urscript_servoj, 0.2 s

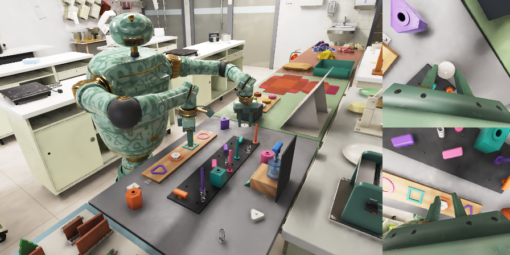R joints 107 21 -97 116 123 -101 -88, 401 -38 111, 0 0 -100, 55 -83 0, 28. L joints 82 60 -76 108 115 -110 26, 486 305 62, 1 0 -100, 83 55 1, 41. Torso joints 248. Base. Camera 917 -719 616, -53 71 -46, 82 58 -5
servoj([1.8662, 0.3621, -1.6860, 2.0202, 2.1539, -1.7592, -1.5294]) # right
rq_move(191) # right
servoj([1.4365, 1.0427, -1.3199, 1.8887, 2.0076, -1.9146, 0.4554]) # left
rq_move(160) # left
set_torso([0.248])
set_base([0.000, 0.000, 0.0000])

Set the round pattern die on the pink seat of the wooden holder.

servoj([1.8768, 0.3225, -1.6433, 1.8128, 2.2283, -1.8264, -1.7084]) # right
servoj([1.4484, 1.0513, -1.3390, 2.0736, 2.0380, -1.9445, 0.4888]) # left
rq_move(173) # left
